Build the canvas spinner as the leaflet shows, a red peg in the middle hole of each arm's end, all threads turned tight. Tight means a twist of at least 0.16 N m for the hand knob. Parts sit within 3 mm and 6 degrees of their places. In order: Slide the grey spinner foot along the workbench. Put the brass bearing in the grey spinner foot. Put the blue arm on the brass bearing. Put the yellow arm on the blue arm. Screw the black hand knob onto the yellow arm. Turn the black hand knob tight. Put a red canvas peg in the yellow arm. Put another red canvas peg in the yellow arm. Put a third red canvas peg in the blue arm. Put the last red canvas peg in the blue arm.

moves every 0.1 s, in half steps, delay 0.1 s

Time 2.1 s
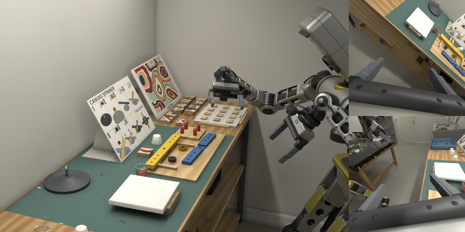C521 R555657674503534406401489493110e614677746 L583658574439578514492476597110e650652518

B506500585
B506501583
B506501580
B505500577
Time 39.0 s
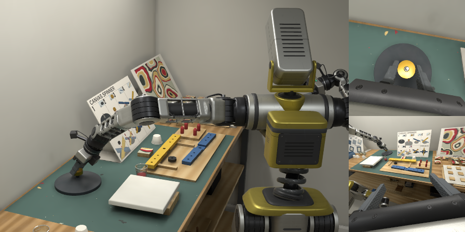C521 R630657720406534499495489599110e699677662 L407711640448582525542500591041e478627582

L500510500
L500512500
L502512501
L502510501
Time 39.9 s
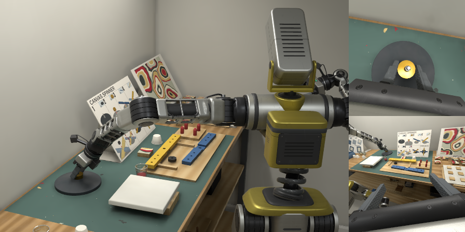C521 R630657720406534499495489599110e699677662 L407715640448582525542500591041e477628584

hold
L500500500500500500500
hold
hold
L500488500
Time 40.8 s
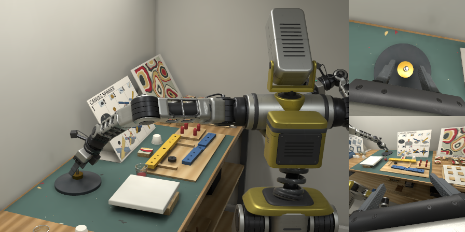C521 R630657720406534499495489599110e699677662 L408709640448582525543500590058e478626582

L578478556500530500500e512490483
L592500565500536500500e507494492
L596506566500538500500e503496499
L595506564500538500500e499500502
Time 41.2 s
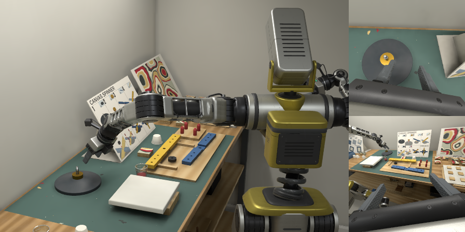C521 R630657720406534499495489599110e699677662 L423702651454581535560500580058e481623577

L597506564501538498500e494506504
L597506564501536498500e492504512
L597506562500536500500e489508515
L600506561500538500500
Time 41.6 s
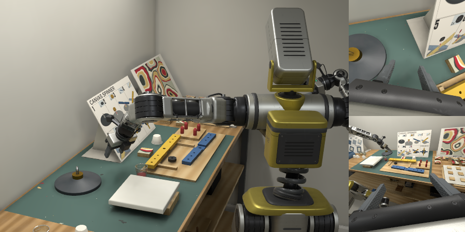C521 R630657720406534499495489599110e699677662 L443703664465582546580500561058e481623579

L600506559501538498500
L601508557501538498500
L602506555500536500500
L600504553500536500500
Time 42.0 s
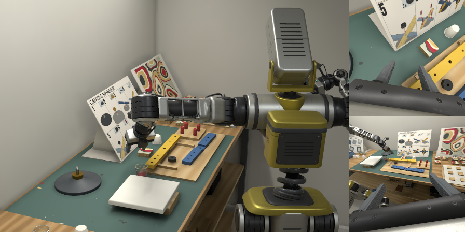C521 R630657720406534499495489599110e699677662 L465705677479582554593500536058e477626584

L600504553500536500500
L604506550500538500500
L606506548500538500500
L604506548500536500500
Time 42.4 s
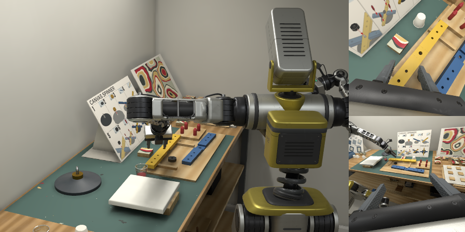C521 R630657720406534499495489599110e699677662 L487706688494582557600500510058e473630594

L605506546501536498500
L605506546501538498500
L605506544500538500497
L600510542500534500500
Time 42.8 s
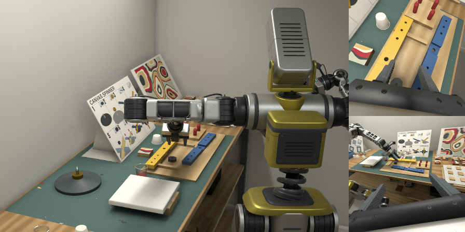C521 R630657720406534499495489599110e699677662 L509707698510582557598500482058e469636609

L590516539500532500500
L564524528500524500500
L532534513
L508530503
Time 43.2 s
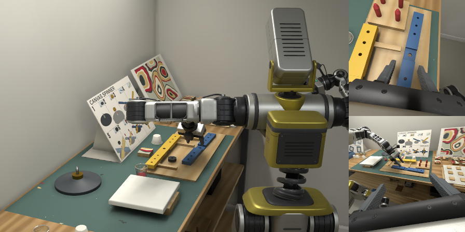C521 R631657720406534499495489599110e699677662 L528710707522582553592500461055e470644626

hold
hold
L500500500
L502510501
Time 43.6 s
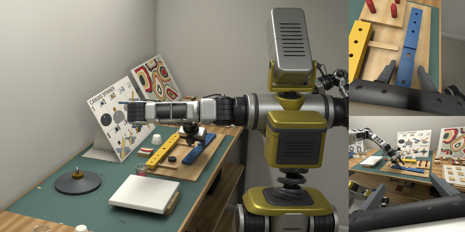C521 R631657720406534499495489599110e699677662 L529714707523582553592500460055e470646627

L503522503
L503526505
L502522507
L501514503
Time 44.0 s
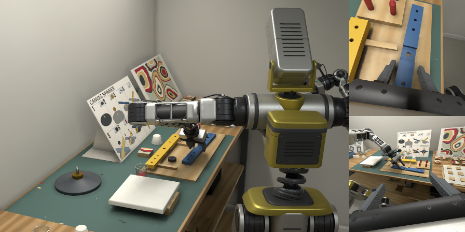C521 R631657720406534499495489599110e699677662 L529718708523582553592500460055e471647629

hold
hold
hold
L500500500500500500460
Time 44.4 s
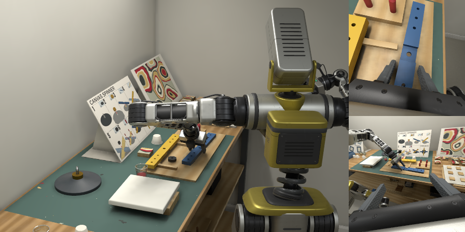C521 R631657720406534499495489599110e699677662 L529720708523582553592500460055e471648630

L500500500500502500460
L500500500500500500460
hold
L500488500
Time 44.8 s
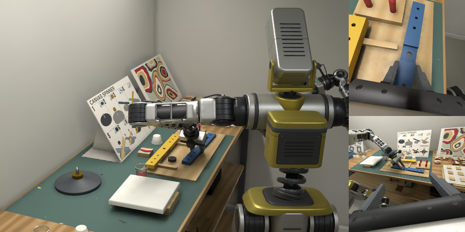C521 R631657720406534499495489599110e699677662 L529720708523582553592500460039e471648630

L500470500
L491446495
L478428484
L456428466
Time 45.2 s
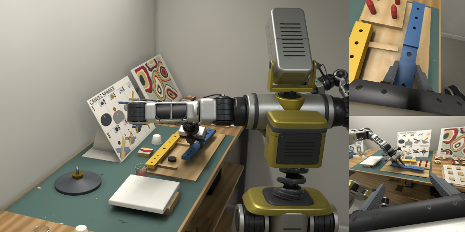C521 R631657720406534499495489599110e699677662 L528712707523582553592500460039e470646628

L435448449
L420466437e502456387
L415474433
L417474434
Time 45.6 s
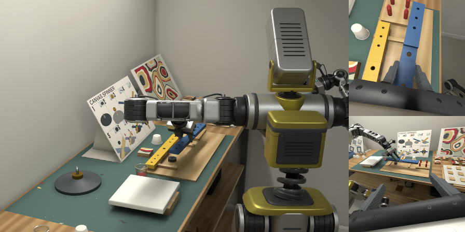C521 R630657720406534499495489599110e699677662 L514701696523582553592500460039e469636608

L417474434
L415472433
L415472433e540488412
L417474434
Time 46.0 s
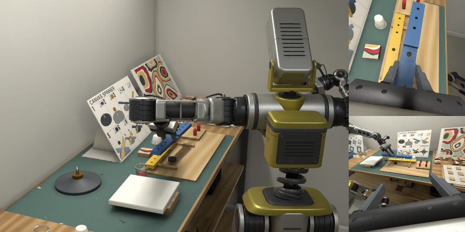C521 R631657720406534499495489599110e699677662 L496696681523582553592500460039e476628586

L417476434
L415476433500498500500
L415476433
L417478432500496500500e527516463
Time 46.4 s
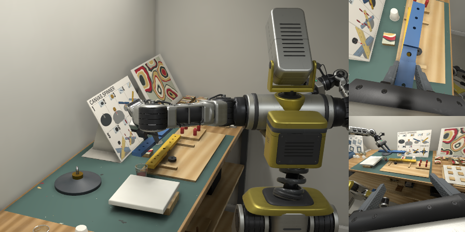C521 R631657720406534499495489599110e699677662 L478690667523581553592500461039e484629572

L417478432499494502500e526516467
L416480431499492502500
L416480431500492500500
L414482431500490500500
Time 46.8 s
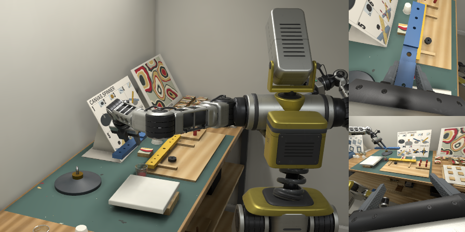C521 R631657720406534499495489599110e699677662 L460686652520582554594500465039e490632564

L414486431500486500500
L414488431500482500500
L414492431500480500500
L412498435499476502500
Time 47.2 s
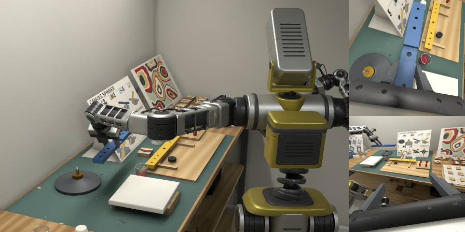C521 R631657720406534499495489599110e699677662 L441683637515581556597500475039e491632563

L412502443499470502500
L419508458500464500500
L434516478500462500500e490508509
L449522495500462500500e491508508
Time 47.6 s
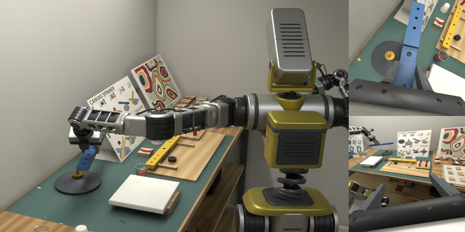C521 R630657720406534499495489599110e699677662 L424684626502581558600500498039e489633565

L461524510500462500500e497504503
L468526519499462502500
L475530525500464500500
L478536522500468500500
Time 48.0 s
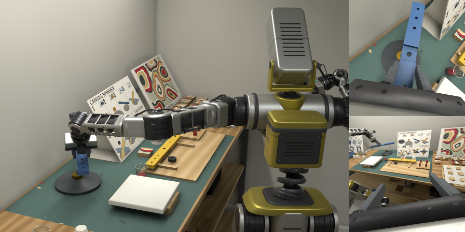C521 R630657720406534499495489599110e699677662 L415690628485582556597500526039e488634566

L481544519500472500500
L488546511500482500500
L496542507500492500500
L498528499
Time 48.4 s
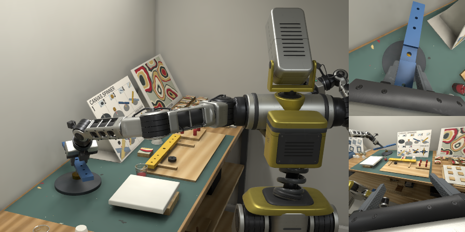C521 R630657720406534499495489599110e699677662 L412699632476582552591499542039e486634569

L500512500
hold
hold
hold
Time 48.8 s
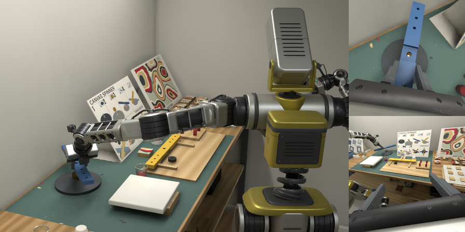C521 R630657720406534499495489599110e699677662 L412702632476582552591500542039e485635569

L501500498
L503500497
L503502497
L503506499
L500510500
L499510502
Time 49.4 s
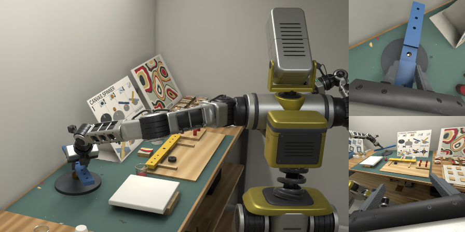C521 R631657720406534499495489599110e699677662 L412702631476582552591500542039e485635569

L500510500
L500510500
L500510500
L500510500
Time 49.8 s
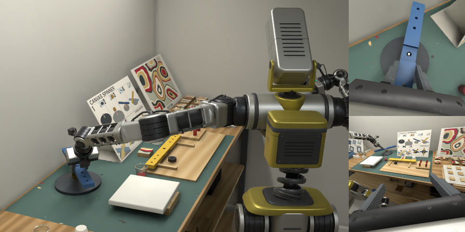C521 R630657720406534499495489599110e699677662 L412705631476582552591500542039e485636569

L500512500
L500512500
L501512498
L500510500
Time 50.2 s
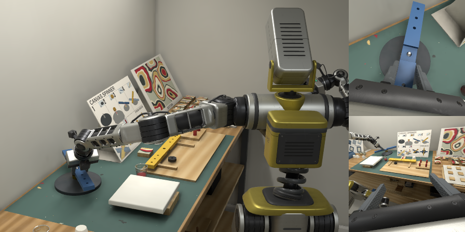C521 R631657720406534499495489599110e699677662 L412707632476582552591500542039e485638570

L500510500
L500510500
L501510498
L500510500
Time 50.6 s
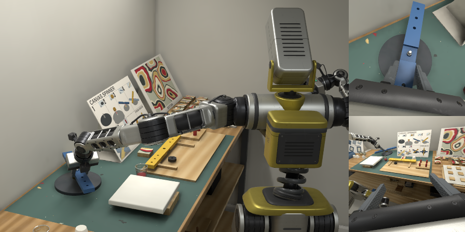C521 R630657720406534499495489599110e699677662 L412710632476582552591500542039e484639570

hold
hold
L501500498500500500515
hold
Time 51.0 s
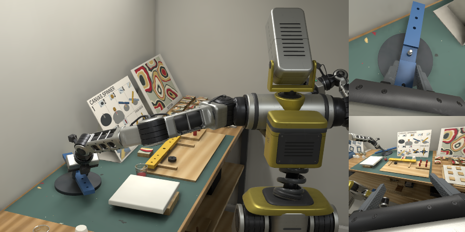C521 R630657720406534499495489599110e699677662 L412711632476582552591500542039e484640570

hold
hold
hold
L502488501
L503468503
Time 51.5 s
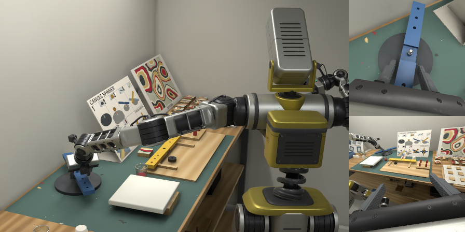C521 R631657720406534499495489599110e699677662 L412711632476582552591500542054e484640570

L523460518500506500500
L555470544500516500500e510478489
L578484564500524500500e510482491
L588496572500526500500e503484499
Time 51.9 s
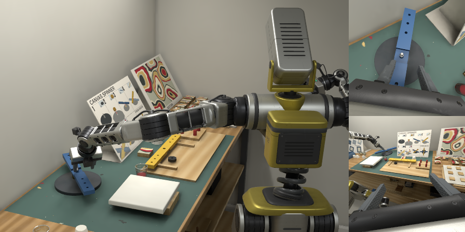C521 R631657720406534499495489599110e699677662 L418705636479582553593500537054e486635568

L591500575500528500500e499484504
L593502576500528500500
L591502575500528500500
L591502575500528500497
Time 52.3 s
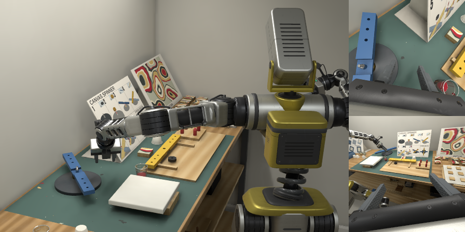C521 R631657720406534499495489599110e699677662 L437704652489582556598500518054e485631569

L593502574501528498500
L593502574501528498500e478496533
L591502573500528500500e476498540
L591502573500526500500e473500550
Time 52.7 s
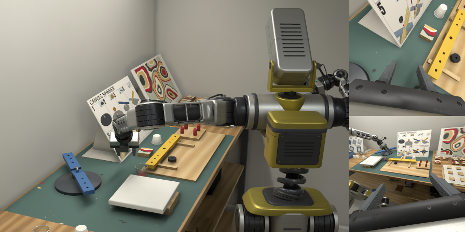C521 R631657720406534499495489599110e699677662 L456705667501582557600500498051e481629576

L591502573500526500500e471504554
L591500573503528499500
L586506569503528499500
L582512564500524500500
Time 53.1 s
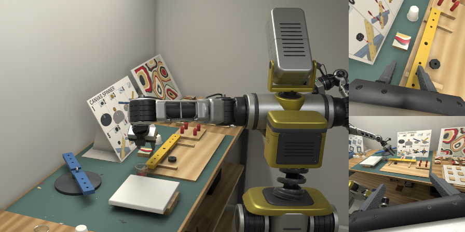C521 R631657720406534499495489599110e699677662 L476705683513582556598500478051e475629587

L560522548500518500500
L530534523
L507530504
L498514499
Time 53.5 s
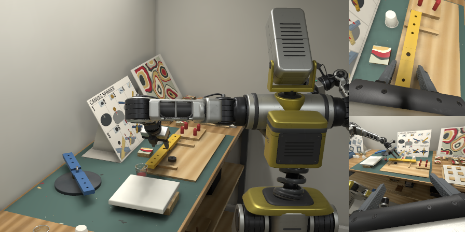C521 R631657720406534499495489599110e699677662 L489710693520582554594500465051e471633599

hold
L500500500
hold
L501508503
L503524505
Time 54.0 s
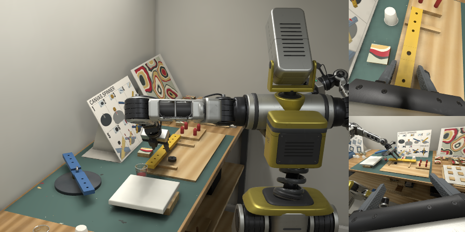C521 R631657720406534499495489599110e699677662 L488711693520582554594500466051e471633600

L504534508
L504534508
L503524505
hold
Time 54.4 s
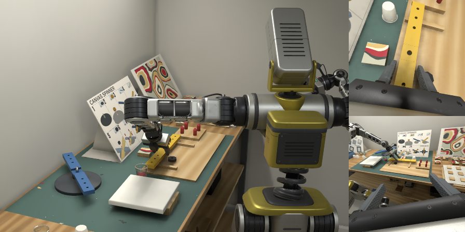C521 R631657720406534499495489599110e699677662 L489717695520582554594500465051e470635604

hold
L500500500500500500460
L500500500500500500460
L500500500500500500461
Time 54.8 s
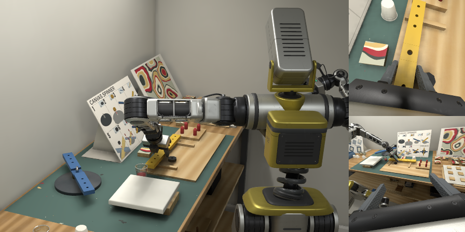C521 R631657720406534499495489599110e699677662 L489719695520582554594500466039e470635605

hold
hold
L500486500
L500466500500498500500
L497446501500490500500
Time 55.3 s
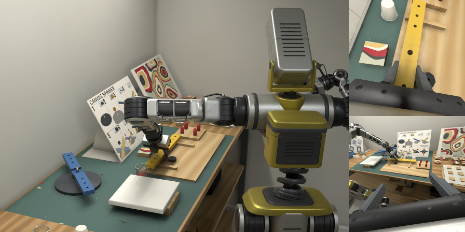C521 R630657720406534499495489599110e699677662 L489718695520582554594500466039e470635605

L493438496500476500500e508492463
L491440495500466500500e508490463
L492448493502462501500e508490469
L490454492503462499500
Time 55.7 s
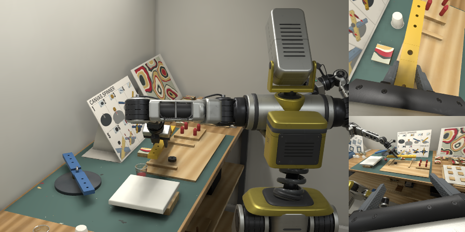C521 R630657720406534499495489599110e699677662 L488706694511582556598500480039e471632598

L490454492501462498500
L490454492500462500500
L490456492500462500500
L490456492501462498500
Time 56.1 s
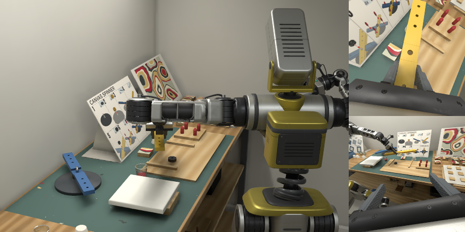C521 R630657720406534499495489599110e699677662 L486696692495582557600500509039e473631594

L491456490501462498500
L491456489500460500500
L491456489500460500500
L491458489500462500500
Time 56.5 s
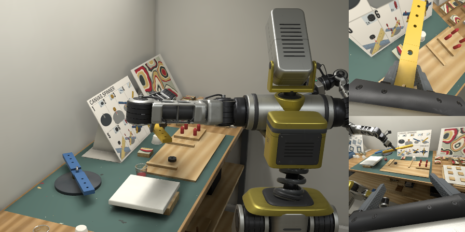C521 R630657720406534499495489599110e699677662 L484687690479582554593500537039e473632593

L490458486500462500500
L489458484500462500500
L487460481500462500500
L487464477500462500500
